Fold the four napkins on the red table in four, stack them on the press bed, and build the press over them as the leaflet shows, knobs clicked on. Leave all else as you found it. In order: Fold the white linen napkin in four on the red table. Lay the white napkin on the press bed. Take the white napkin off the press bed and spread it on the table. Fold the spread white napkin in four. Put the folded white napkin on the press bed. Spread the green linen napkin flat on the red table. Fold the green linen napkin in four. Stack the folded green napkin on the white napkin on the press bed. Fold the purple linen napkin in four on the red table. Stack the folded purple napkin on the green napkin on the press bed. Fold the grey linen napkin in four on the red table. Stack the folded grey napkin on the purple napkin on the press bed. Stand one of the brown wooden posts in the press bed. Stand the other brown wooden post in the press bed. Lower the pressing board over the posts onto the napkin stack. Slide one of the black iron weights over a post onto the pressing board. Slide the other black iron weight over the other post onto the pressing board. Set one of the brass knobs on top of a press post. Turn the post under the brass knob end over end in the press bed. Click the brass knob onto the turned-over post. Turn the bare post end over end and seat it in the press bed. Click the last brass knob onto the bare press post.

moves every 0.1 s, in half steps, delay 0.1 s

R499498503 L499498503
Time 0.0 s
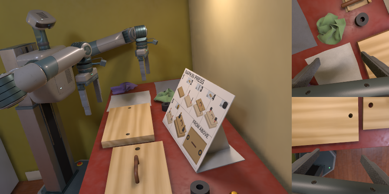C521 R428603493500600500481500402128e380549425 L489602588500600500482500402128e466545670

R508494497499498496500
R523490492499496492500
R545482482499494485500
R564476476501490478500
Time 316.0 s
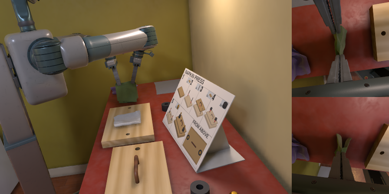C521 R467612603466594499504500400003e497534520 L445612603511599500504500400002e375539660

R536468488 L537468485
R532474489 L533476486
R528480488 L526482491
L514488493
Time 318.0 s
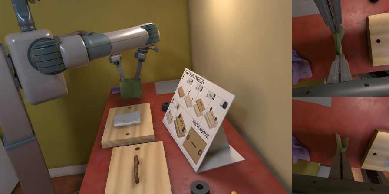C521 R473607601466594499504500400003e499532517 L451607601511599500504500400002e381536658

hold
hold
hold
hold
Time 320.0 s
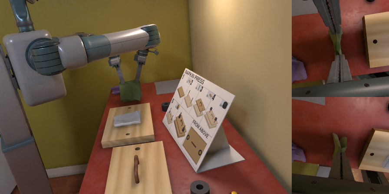C521 R472610591466594498503500400003e498533506 L450610590512599500504500400002e381538647

B462455499
B459453500
B459453500
B462455500
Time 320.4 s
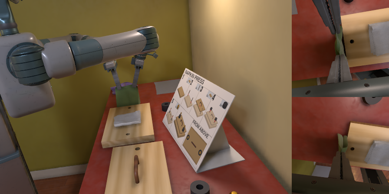C521 R469609564466594499503500400003e495533481 L447609563512599501503501400002e378538622

B466459500
B471466500
B478475499
B488486499
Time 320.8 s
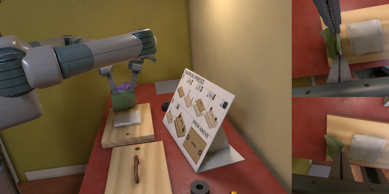C521 R467609544466594499503501400003e492533461 L445609543512599501503501400002e376538602

hold
hold
hold
hold
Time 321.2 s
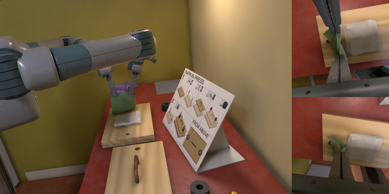C521 R467610544466594499503500400003e492533460 L445610544512599501503500400002e376538601

L497494491
hold
hold
hold
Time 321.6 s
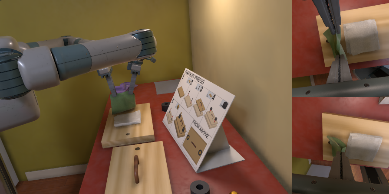C521 R466609543466594499503500400003e492533460 L445609542513599501503501400002e376538601

hold
hold
hold
hold
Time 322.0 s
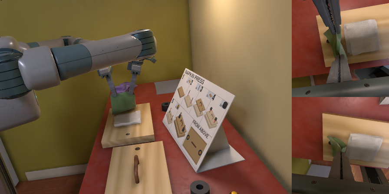C521 R466610544466594499503500400003e492533460 L445610543512599501503500400002e376538601

hold
hold
R501498489502500499500 L501500491502500499500
R500500481504500501500 L502500482504500501500
R504500469509500501500 L503500472509500501500
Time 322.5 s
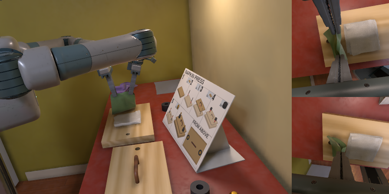C521 R466610543466594500503501400003e493533458 L445610542513599502503501400002e377538600

R506502462511500501500 L506502462511500501500
R507504458513500502500 L507504458513500500500
R507506458513500502500 L507506458513500500500
R507508458513500502500 L505506458513500502500
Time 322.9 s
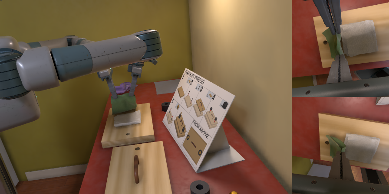C521 R468610537466594506503508400003e499534449 L446611536512599508503508400002e385538596

R505508458513500502500 L505508460513500502500
R505508458513500500500 L505508458513500502500
R505510458513500500500 L505508458515498499500
R503510461515500501500 L505510460516500499500
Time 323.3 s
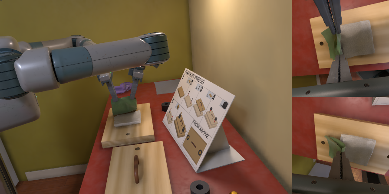C521 R469612530466593513503515401003e503535438 L447612529511598515503515401002e395539591

R504510463517500500500 L503510461517500500500
R504512463520500502500 L504512463520500502500
R504514463520498502500 L504514463520500502500
R504516463520500502500 L502516463522500501500
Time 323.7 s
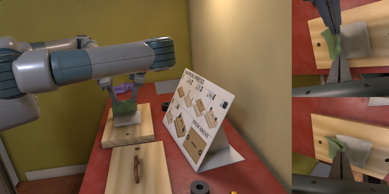C521 R470615524465591523503525403003e507539426 L448614523511596526503525403002e406539582

R503516465520500502500 L503516465521500499500e564502440
R503518465520500502500e510524431 L503518465519500500500e564486435
R501518466520500502500e508526432 L503518465519500500500e563472430
R503518465521500499500 L501518466520500502500e565466425
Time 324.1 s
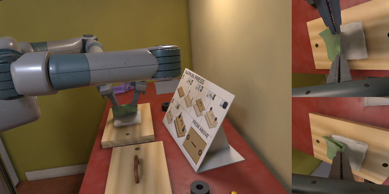C521 R470618518464587533503536407003e509543414 L449618518511592536503536407002e417538572

R501520466521500499500 L499520466522500501500e567462418
R502522468522500501500 L500520468522500501500e562476415
R500522468523500500500 L500520468523500500500e560480410
R500520470523500500500 L500520470523500500500e555480409
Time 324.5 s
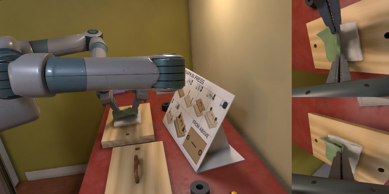C521 R471622513464583543503547412003e509548402 L449621512510587548503548412002e428533558

R498520471523500500500 L500522470523500500500e551492408
R499522473523500500500 L498522471523500500500
R499522473526500502500 L497522473523500500500
R499518477526500502500 L499518477523500500500
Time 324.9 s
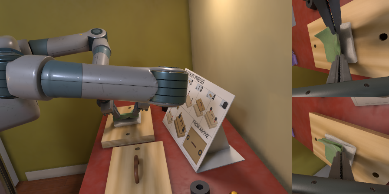C521 R471625508464576554503559419003e507554390 L450625507510580559503559419002e436533543

R497516480523500500500 L498516482523500500500
R497512486519500500500 L499512484519500500500
R497510491515500499500 L496508489515500499500
R498504494 L498504494508500499500
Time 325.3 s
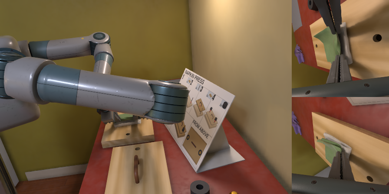C521 R471628505463569563503568427003e505559382 L450628504510573568503568427002e440538532

hold
hold
hold
hold
hold
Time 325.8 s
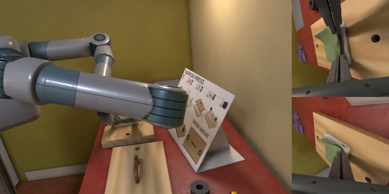C521 R472628505463568564503569428003e505560381 L450628504510571569503569428002e440538531

R494500502 L496500501
R493500504 L494500502
hold
hold
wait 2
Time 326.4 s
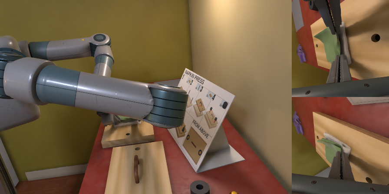C521 R471628505463568564503569428003e505560381 L450628504510571569503569428002e440538531

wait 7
R497496499500500500512 L498496501500500500512
R499492498 L498494501
hold
hold
hold
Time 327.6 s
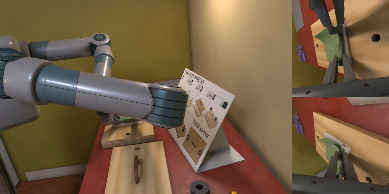C521 R471628505463568564503569428015e505560381 L450628504510571569503569428014e440538531

hold
R497498491 L497498491
R496498482 L496496482498502501500
R496494470497502499500 L498494469
R496490465494502500503 L498490463496500499503
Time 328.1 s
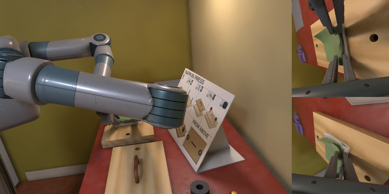C521 R471628503464568564502569428015e504559378 L450627502510572569502569428014e440538530

R498486465489500499500 L498484463491500499500
R500482468487500498500 L497480467487500498500
R499474473482500498500 L497474473480500498500e495474523
R496466476477500500503e507480502 L499468477477500500503e493456528
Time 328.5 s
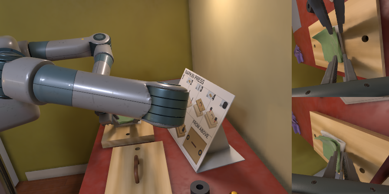C521 R472625497464572559502564423018e505555376 L450625496510576564502564423017e441537529

R497462480475500500500e515452525 L498462482475500500500e490452537
R497460484475498500500 L499460485474500498500
R499460492474498498500 L497462491474500498500
R497462497474500498503 L497462497474500498504
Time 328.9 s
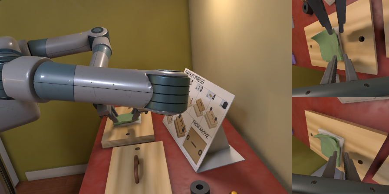C521 R472619494464580549503553415021e507548379 L450619493511585552503552415020e438529536

R496464501474500498500 L496464501475500500500
R499464504474500498500 L495464504475500500500
R499464509474500498500 L494464508477500500500
R500464513474500498504 L491464511477500500503
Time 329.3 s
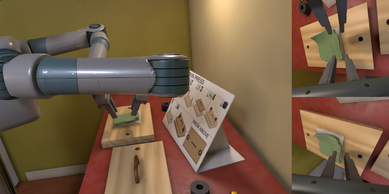C521 R472613495465586536503540408024e509541388 L450613494511591539503539408024e434526547

R500464517475500500500 L491466518476500498500
R501466521477500500500 L492466520476500498500
R502466525478500499500 L491468524477500500500
R502470525478500499500 L491470524478500499500
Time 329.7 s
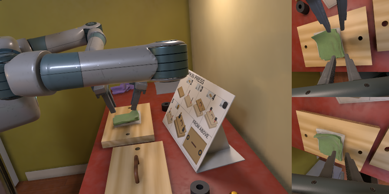C521 R472608498465590524503527404028e510535399 L449608497512596527503527404027e426524560

R501474523482500498500 L493476523483500500500
R498482520487500498503 L494482519487500500503
R498488511
hold
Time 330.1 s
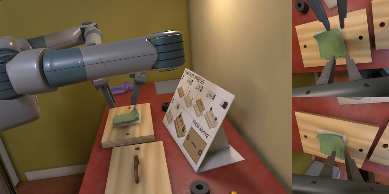C521 R473604501466592516503518402031e510531407 L448604500512598518503518402030e420523568

hold
hold
L496498501
hold
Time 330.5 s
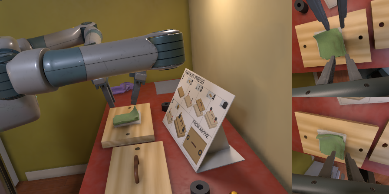C521 R473604501466593516503518402031e510531407 L448604500511598518503518402030e420523568

hold
hold
hold
B502502500
B508510500
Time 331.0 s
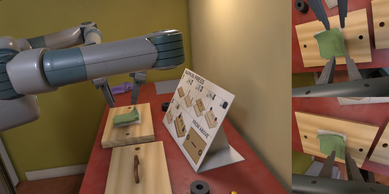C521 R473604501466593516503518402031e510531408 L448604500512598518503518402030e420523569

B517520500
B526531500
B533539500
B538545500
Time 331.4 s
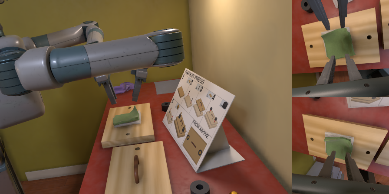C521 R475604517466592516503518402031e512531424 L450604516511598519503518402030e421523585

B540547500
B540547500
R496496495500500500500 B537544500
B533539500
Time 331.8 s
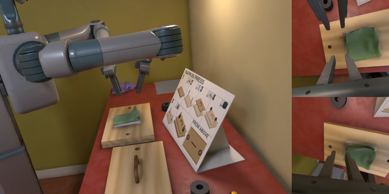C521 R478604543466593516503518402031e515531449 L453604542511598518503518402030e425523610

B526532500
B519522500
B510511501
R499496492
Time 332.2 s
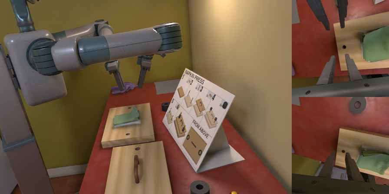C521 R479604557466593515503517402031e517531462 L454604556512598518503517402030e427523623

hold
hold
hold
hold
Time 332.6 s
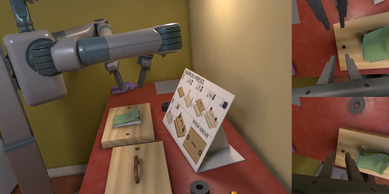C521 R480604555465592516503518402031e517531462 L455604554512598519503518402030e426523623

hold
hold
hold
L496498501
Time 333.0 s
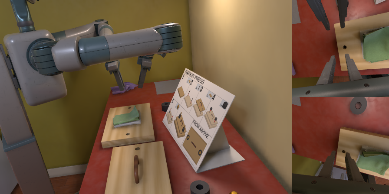C521 R480604556465592516503518402031e517531462 L455604555511598518503518402030e426523623

R501496502497496497500 L492494520497496499500
R506492506496490495506 L483490542495492498500
R510488509493482492500 L474484570490486497500
R514484510490478489505 L466482592489482498500
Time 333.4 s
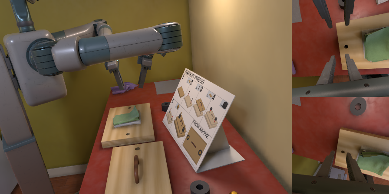C521 R481604556467593513508516402037e516530465 L453603560512598516507516401030e421523629

R513482513489474487500 L463480602486480496500
R514482510488474485505 L462482604486480496500
R511484509488472485500 L462484604486480496500
R510484509488472485505 L464488605486478496500
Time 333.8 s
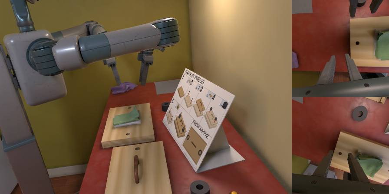C521 R483601558473596502523509403047e515526474 L447600578512599510518507402030e401524646

R509486507490472484500 L466490603488478496500e365506570
R505488509494472483507 L468494604490478497500
R503488509501472478500 L470496603495476498500
R501488510510470475506 L471500605499472496500
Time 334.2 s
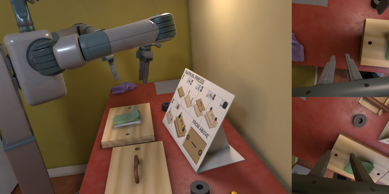C521 R485599560483598495539502408059e513522481 L442599595513599505531501405030e379525656

R498490511517470475500 L471502605501470497500
R495490510521468474507 L471504607501468497500
R493490511521468474500 L473506607503468497500
R491490511521468474507e498478494 L473508607503468497497e418508513
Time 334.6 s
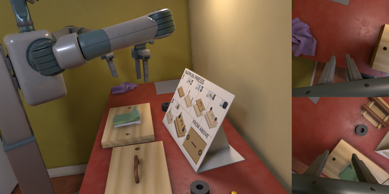C521 R484598562498600503555504417072e513518481 L437600613514599507547500412030e362527661

R487490513521468474500 L474508604504470499500e424508512
R486490513521468474507 L476510601504470499500e434504506
R486490513521468474500 L476512595503470497500
R487494513521468474506 L479512592503468497500
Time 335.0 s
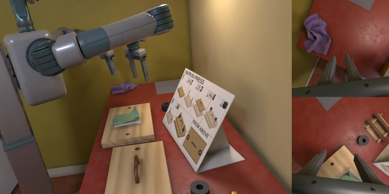C521 R482597565511598515570503429086e512516480 L433602630514598511562500421027e349528662

R487492513523468475500 L481510587503470497500
R487492513524468477503 L482514582504472499500
R488492515528470482500 L482518578504476499500
R487492517530470483504 L483522574504478499500
